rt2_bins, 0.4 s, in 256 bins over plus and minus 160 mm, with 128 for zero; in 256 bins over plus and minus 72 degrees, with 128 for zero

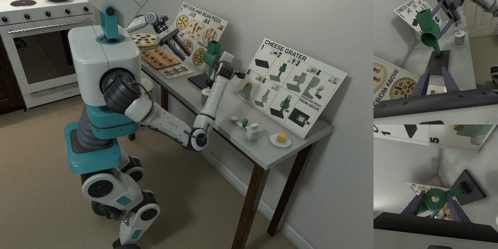R 575 97 154, 39 87 -30, -48 -9 -88, 70. L 486 284 120, 49 -64 -59, -85 -49 -18, 39. Base. Camera -80 -984 737, 34 72 -61, 92 -39 5

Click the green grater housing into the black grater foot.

0 128 127 135 129 128 128 136 128 128 128 128 128 128 176 128 128 128
